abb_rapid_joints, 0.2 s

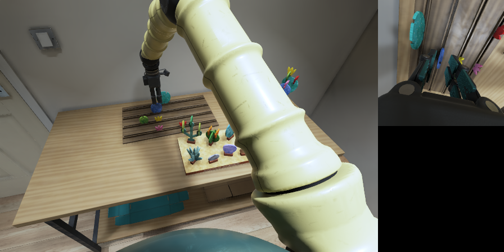R joints 120 -5 3 70 -1 -50 101, 927 -126 114, 0 0 -100, -100 8 0, 31. Torso joints 650. Base. Camera 127 -27 700, 66 -23 -71, -33 -94 0
MoveAbsJ [120.0,-5.3,3.5,69.7,-0.5,-50.1,101.3], vmax, fine, tool0;
g_MoveTo 31.1;
Set_torso [649.7];
Set_base [0.0,0.0,0.0];

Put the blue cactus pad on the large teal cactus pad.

MoveAbsJ [119.3,-5.7,3.5,69.3,-0.4,-49.8,101.5], vmax, fine, tool0;
Set_base [0.1,0.1,0.0];
